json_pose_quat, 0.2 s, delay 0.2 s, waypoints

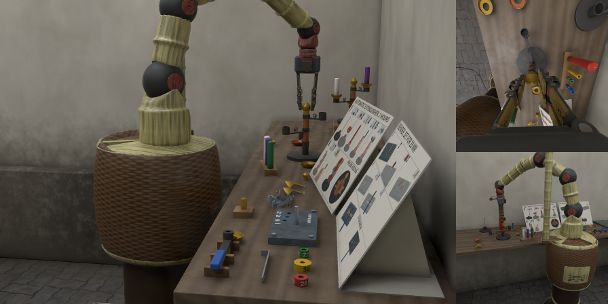R 299 571 205, 0 0 -100, 97 26 0, 31. Camera 945 -1457 499, -42 88 -22, 90 43 -1
{"arm": {"position": [0.299, 0.571, 0.205], "rotation": [0.000, 0.610, 0.793, -0.001], "gripper": 0.031}}

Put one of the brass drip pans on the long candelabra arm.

{"arm": {"rotation": [0.000, 0.613, 0.790, -0.003], "gripper": 0.043}}
